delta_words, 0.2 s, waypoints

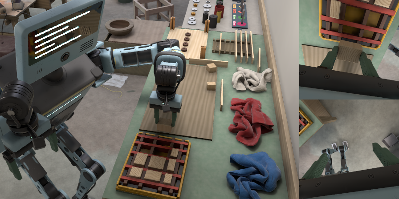R -308 658 566, 0 100 0, -60 0 -80, 110. L 55 810 885, 0 100 0, -96 0 27, 52. Base. Camera 930, 0 62 78, 100 1 0

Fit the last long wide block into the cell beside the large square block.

R right 0 L left 11 down 5 near 47 tipaway 0 close 10 B500500500
